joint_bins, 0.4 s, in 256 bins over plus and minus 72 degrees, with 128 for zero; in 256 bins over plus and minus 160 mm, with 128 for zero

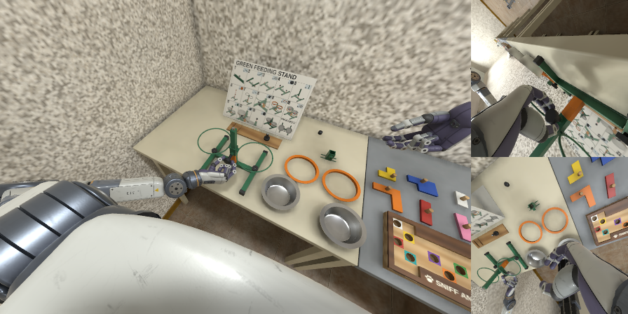R joints 76 47 -55 75 108 -106 103, 560 -225 1186, -32 88 -34, 12 -32 -94, 32, tips 15 23 124, 24 70 126, 7 70 125, -10 40 66, -21 39 60. L joints -12 63 -36 120 -102 -13 38, 449 216 946, 100 -5 0, 5 94 33, 25, tips 14 -25 124, 24 -66 125, 7 -65 125, -10 -41 57, -22 -41 51. Torso joints 792. Base. Head 24 54. Camera 116 30 1494, 54 24 -81, 41 -91 0

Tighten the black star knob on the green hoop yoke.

128 128 128 128 128 128 128 85 128 128 128 128 128 128 128 128 128 128 128 128 128 128 128 140 134 115 135 207 122 39 28 129 127 127 128 128 128 128 128 128 128 128 128 128 128 128 128 128 128 128 128 128
